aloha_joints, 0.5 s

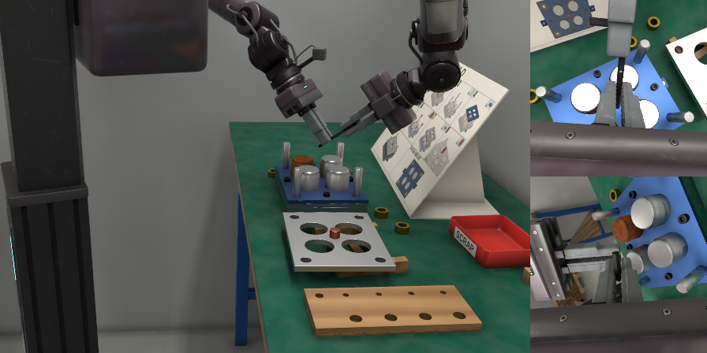R joints 92 22 -118 74 -44 56 -64, 469 0 163, -48 59 -65, 40 -51 -76, 6. L joints 72 53 -101 123 -30 -28 86, 437 33 136, 40 -50 -76, -78 -62 0, 6. Torso joints 771. Base. Camera -191 -940 488, 42 83 -36, 90 -44 4
[1.252, 0.924, -1.760, 2.145, -0.516, -0.486, 1.506, 0.05, 1.599, 0.382, -2.058, 1.283, -0.768, 0.976, -1.111, 0.05, 0.771, 0.000, 0.000, 0.000]

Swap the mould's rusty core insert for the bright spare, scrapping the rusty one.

[1.253, 0.926, -1.759, 2.146, -0.517, -0.483, 1.507, 0.20, 1.598, 0.383, -2.058, 1.283, -0.769, 0.976, -1.111, 0.00, 0.771, 0.000, 0.000, 0.000]
